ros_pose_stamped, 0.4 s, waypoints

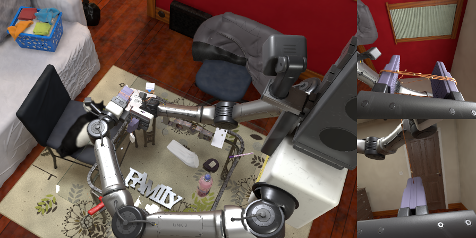R 593 44 1332, 0 91 42, 100 0 1, 0. L 622 6 1485, 0 -100 2, -26 2 97, 54. Base. Camera 192 548 2482, 19 -47 -86, -89 -46 6
right_pose: {position: {x: 0.5931, y: 0.0443, z: 1.3319}, orientation: {x: -0.379, y: -0.383, z: -0.596, w: 0.595}}
right_gripper: {position: 0.0000}
left_pose: {position: {x: 0.6224, y: 0.0056, z: 1.4852}, orientation: {x: 0.693, y: -0.091, z: 0.092, w: 0.710}}
left_gripper: {position: 0.0536}
base: {forward: 0.0000, left: 0.0000, turn_left: 0.000}

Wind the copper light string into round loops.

right_pose: {position: {x: 0.5936, y: 0.0462, z: 1.3327}, orientation: {x: -0.378, y: -0.382, z: -0.597, w: 0.595}}
left_pose: {position: {x: 0.6231, y: 0.0075, z: 1.4859}, orientation: {x: 0.694, y: -0.091, z: 0.092, w: 0.709}}
left_gripper: {position: 0.0540}
base: {forward: 0.0001, left: 0.0027, turn_left: 0.000}
